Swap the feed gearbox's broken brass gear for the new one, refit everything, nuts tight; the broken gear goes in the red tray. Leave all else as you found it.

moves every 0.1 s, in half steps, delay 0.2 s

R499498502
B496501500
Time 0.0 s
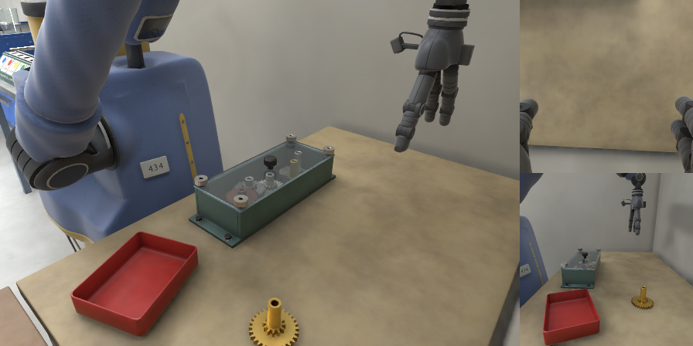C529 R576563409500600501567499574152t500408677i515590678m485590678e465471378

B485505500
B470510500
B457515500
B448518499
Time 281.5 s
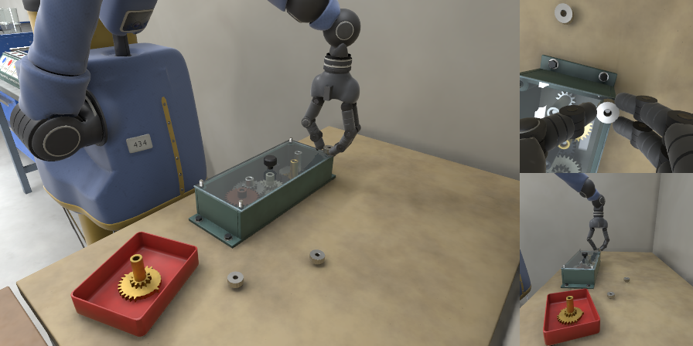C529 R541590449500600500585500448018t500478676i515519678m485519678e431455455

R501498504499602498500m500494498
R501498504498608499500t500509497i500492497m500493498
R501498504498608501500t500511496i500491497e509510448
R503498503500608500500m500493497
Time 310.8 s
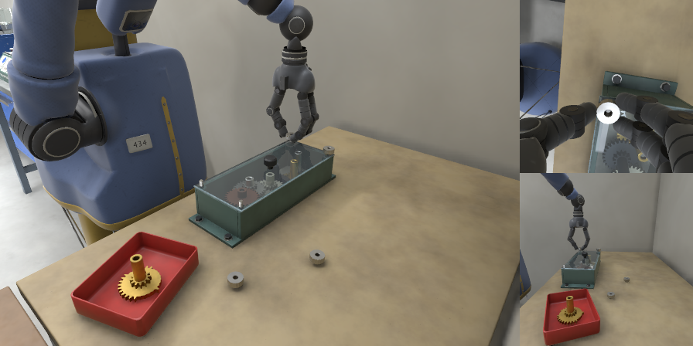C529 R519590469500600500580500441019t500478677i515520678m485519678e419452434

R501498504500592500500m500495498e518516458
R502498501500606500500t500509497i500492497m500494498
R503498503499606498500t500510496i500491497m500493498e519518456
R503498503499608498500t500511496i500490497
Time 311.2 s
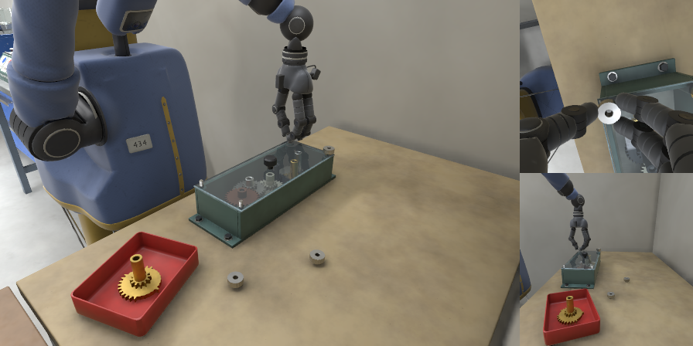C529 R519590469500600500546500411018t500480677i515520678m485520678e421454429

R502498501500608500500t500512496m500492498
R502498501500608500500e522522459
R502498501498606501500
R501498502498606501500
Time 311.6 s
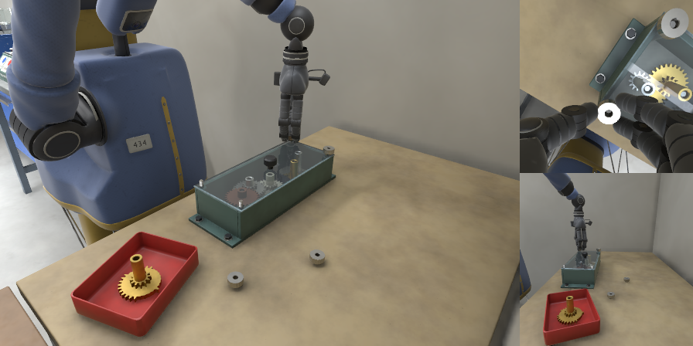C529 R520590469500600501471501404017t500480677i515519678m485519678e425458419

R500498500498608501500e521524461
R500498500499608498500
R500498500498606499500
R499498498498606501500e523524467
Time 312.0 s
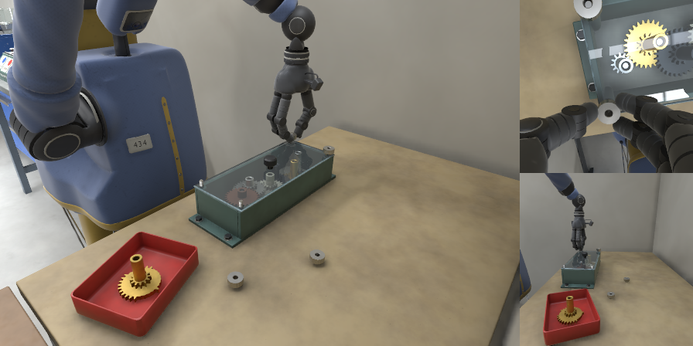C529 R521590469500600500412500452017t500480677i515519678m485519678e429463411

R500500500500606500500
R498500501500604500500e519524470
R498498499498602501500
R498498501498602501500
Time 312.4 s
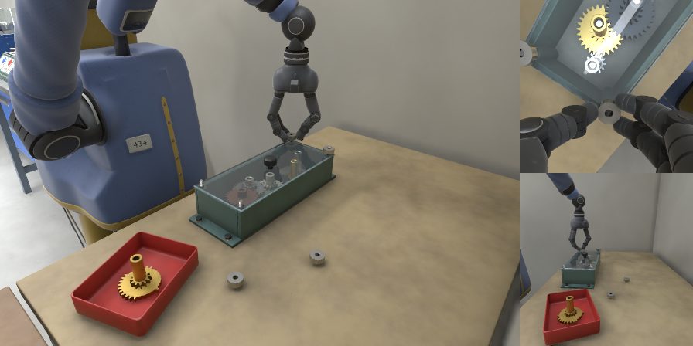C529 R521590468501600501404500527017t500480677i515519678m485519678e434468403

R496500501498602501500e521528470
R496498501500602500500
R496498501500602500500e519526477
R496500501498602501500
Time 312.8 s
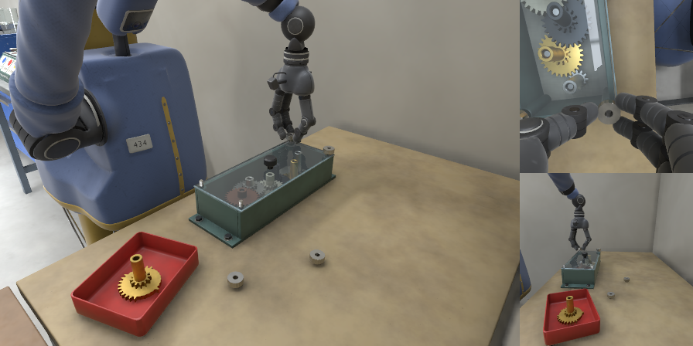C529 R520590468500600500447500585017t500480677i515519678m485519678e438473397

R495498503498602501500
R495498503500602500500e519526478
R497500503500602500500
R495500505498602501500e519524485
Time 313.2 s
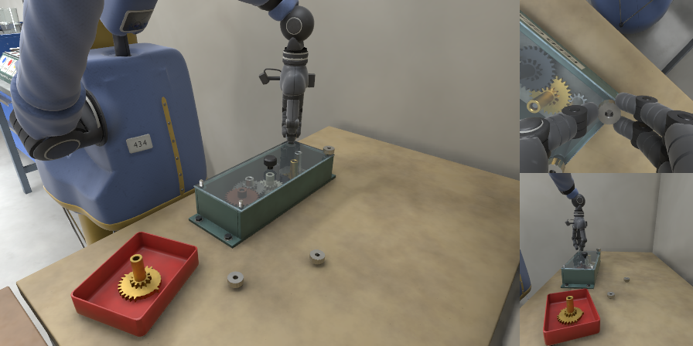C529 R520590468500600500518500598017t500480677i515519678m485519678e441479392

R497498505498602501500
R498500507498602501500e519524487
R498500507500602500500t500510496m500491497
R497498505500576500500t500505498i500495498m500496498e511512493
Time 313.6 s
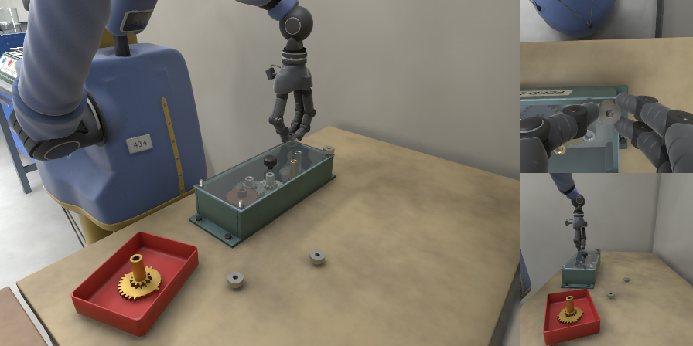C529 R519590468500600500580500560017t500481677i515520678m485520678e445484388

Rt500499500i500501500m500501500e497494505
R499498504498480501500t500498500i500501500m500502500
R501498502500434500500t500497500i500502500m500503500e486478516
R500496500500408500500t500496500i500503500m500503500
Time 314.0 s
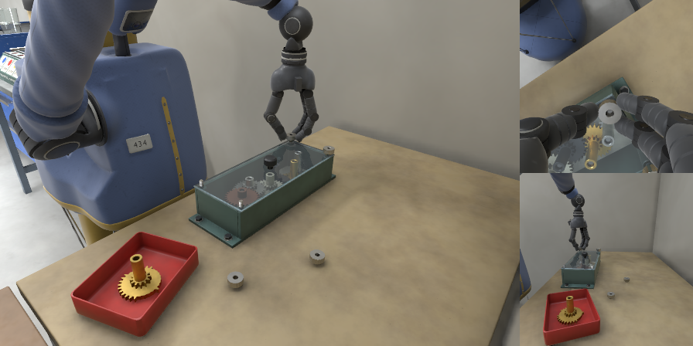C529 R519590468500600500597500523020t500479677i515521679m485521678e446486387

R500496500500400500500t500494500i500505500m500505500
R502498501501400502500t500496500i500503500e484478519
R504498501501400502500m500502500
R503498503500400500500m500499500e481476522
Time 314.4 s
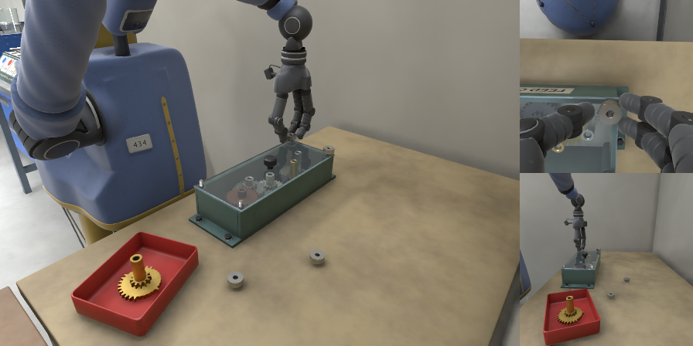C529 R519590468500600500564500577029t500474677i515525679m485525678e443481390

R502498501500398500500m500499500
R502498501500396500500e481476523
R503498503500396500500
R501498504500396500500e484474525
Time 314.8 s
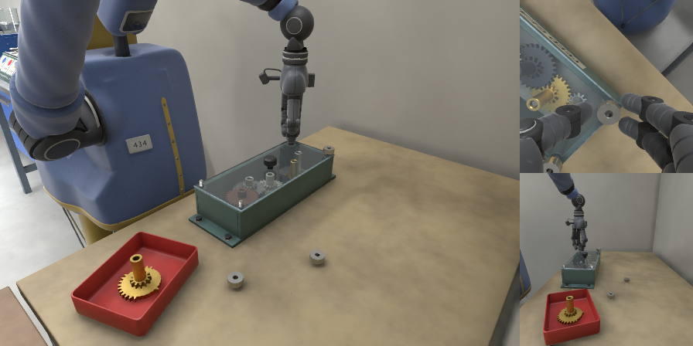C529 R520590468500600500495500600030t500473677i515526679m485526678e439476395

R503498503500396500500
R503498503500396500500e482476527
R501500504501396502500
R500498506501396502500e479476532
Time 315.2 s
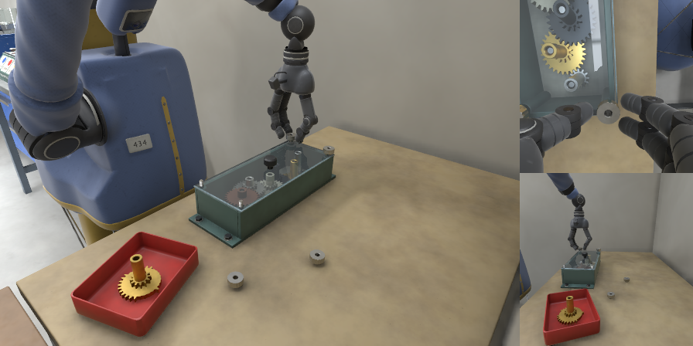C529 R520590468500600500428500569030t500473677i515526679m485526678e436470400

R502498506500396500500
R499498504500396500500e479476532
R499498504502396499500
R499498504502396499500e480478534
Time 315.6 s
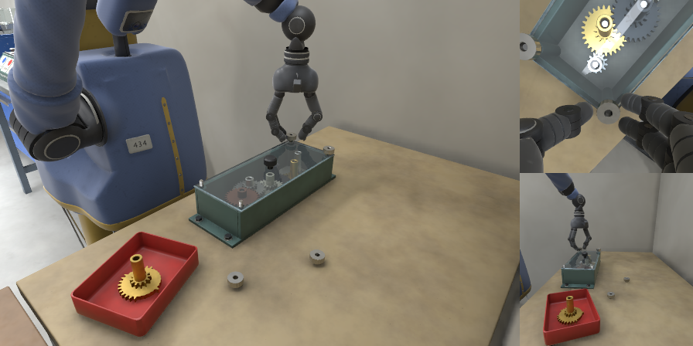C529 R521590468500600500400500501030t500473677i515526679m485526678e432465408

R499498504500396500500
R497498505500396500500
R497498505500396500500e483480538
R499498502500396500500
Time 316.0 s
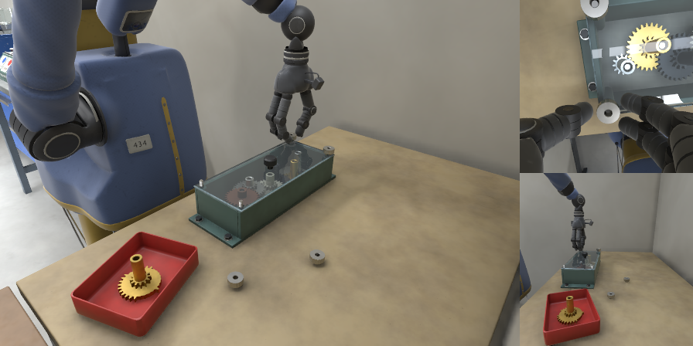C529 R520590469500600500427500432030t500473677i515526679m485526678e427460415

R499498502500396500500
R499498502501396502500e484484541
R496498501501396502500
R496498501500396500500t500504500i500495500m500496500
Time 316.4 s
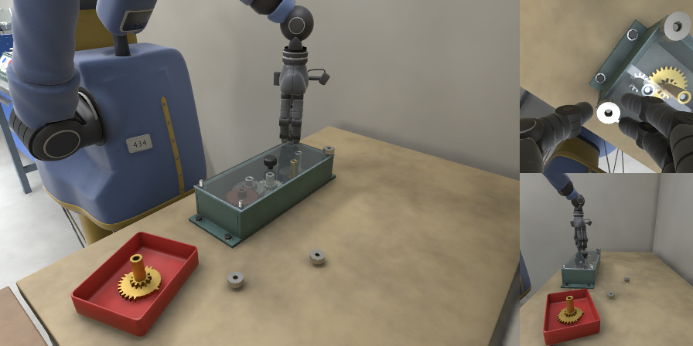C529 R520590469500600500484500401030t500473677i515526679m485526678e423456423

R498498501500396500500t500506500i500493500m500494500e484486543
R498500501500396500500t500506500
R499502502500426500500t500506500i500494500m500494500e493492535
R499500502500466500500t500502499i500497498m500499499
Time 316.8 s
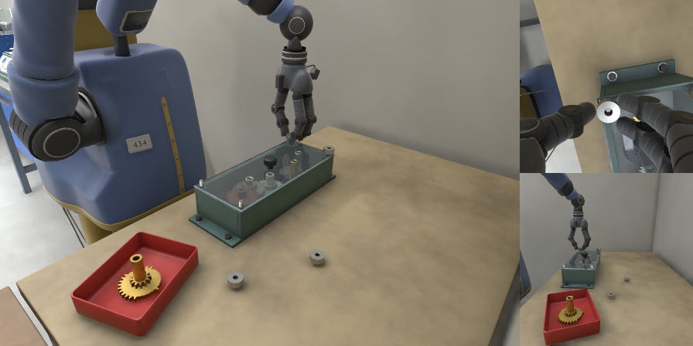C529 R519590469500600500564500423022t500477677i515521679m485522678e419452433

Rt500505497i500493497m500496498
Rt500508496i500492496m500494497
R501498502500502500500i500492497
R501498502500530500500
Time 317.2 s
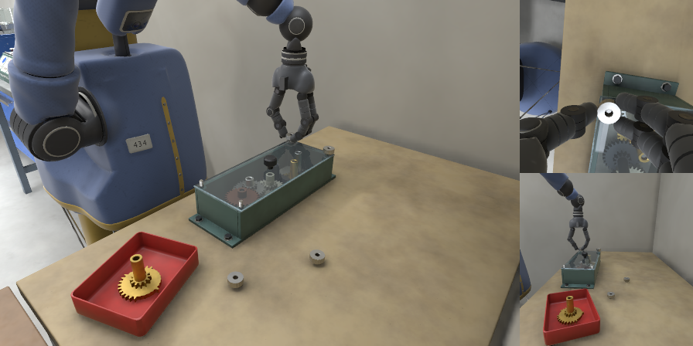C529 R519590469500600500581500441018t500479676i515520678m485519678e418451438

R501498504500570500500t500508497m500495499
R501498504500596500500t500509497i500492498e517514454
R501498504500604500500t500510496i500491497m500494498
R503498503499606498500t500511496i500490497m500493498
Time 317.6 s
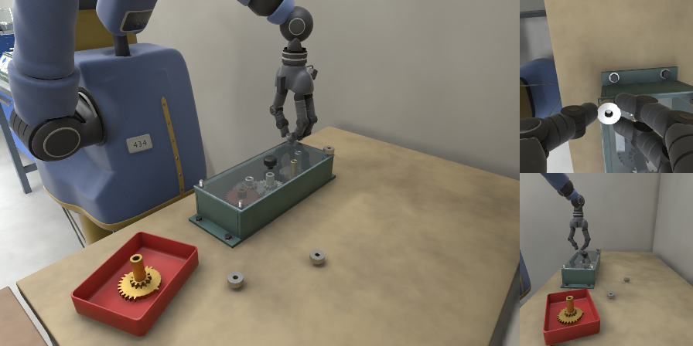C529 R519590469500600500557500418017t500479676i515519678m485519677e419452434

R503498503499604498500e520518458
R502498501500604500500i500491497
R502498501498604501500
R502498501498604501500e523520461
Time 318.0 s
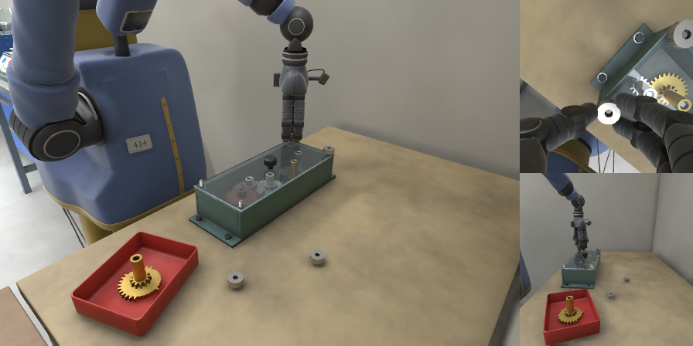C529 R520590469500600500485501401017t500479676i515519678m485518677e423455424

R502498501500604500500
R502498499499606498500e520522460
R500498500498604499500
R500498500498604501500e521522468
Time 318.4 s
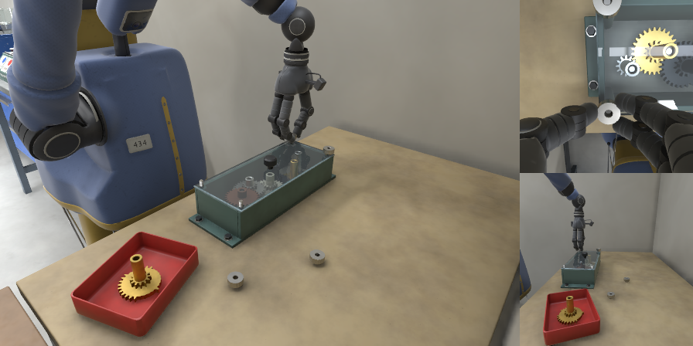C529 R520590469500600501421500438017t500480676i515519678m485519677e427460415

R500498500500604500500
R498498501500604500500
R498498499500604500500e521524468
R498498501498604501500
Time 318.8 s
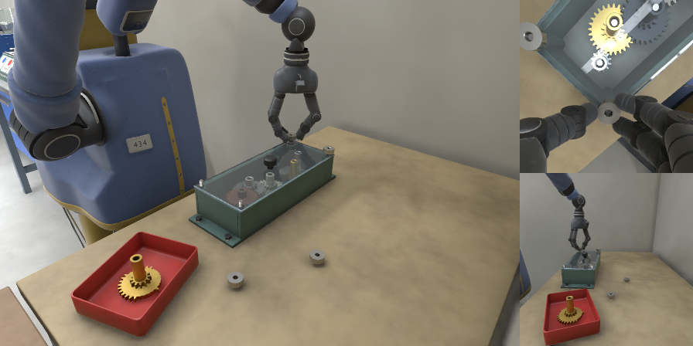C529 R521590468500600500400500509017t500479676i515519678m485518677e431465408

R496498501498604501500
R496498501498604501500e519526470
R496498501498606501500
R496498501498604499500e518526475
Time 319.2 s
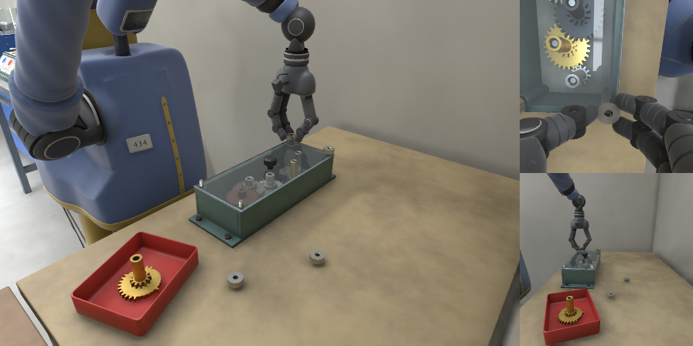C529 R520590468500600500434500575017t500479676i515519678m485518678e436470400

R496498501499604498500
R495498503500604500500e517526477
R495498503500600500500
R495498505498600501500
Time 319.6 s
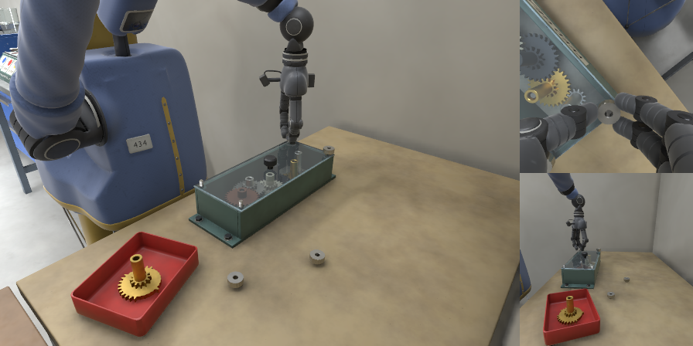C529 R520590468501600500504500600017t500480676i515519678m485519678e439476394

R495498505498600501500e520524482
R495498505500600500500
R497498505500598500500e519522485
R497498505500596500500t500509497i500492497
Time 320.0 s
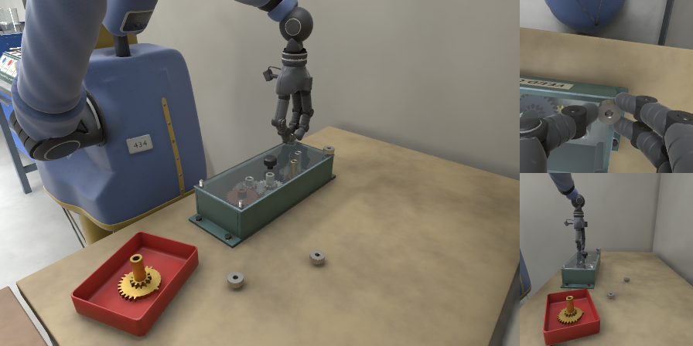C529 R520590468500600500563500578017t500480676i515519678m485519678e443481390

R498498507498566501500t500503499i500496499m500497499
R499498504500524500500t500499500i500500499m500501500
R499496504501468502500t500498500i500501500m500502500e494490508
R499496502501426502500t500497500i500503500m500503500
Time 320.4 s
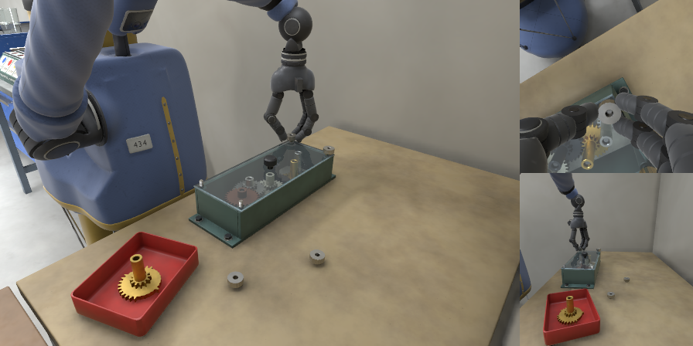C529 R519591468500600500597500526017t500480676i515520678m485519678e446485387

R501496502500404500500t500496500i500503500m500504500
R502498501500398500500i500503500m500503500e482476519
R502498501500398500500m500503500
R502498501500398500500t500499500i500502500m500501500e481474523
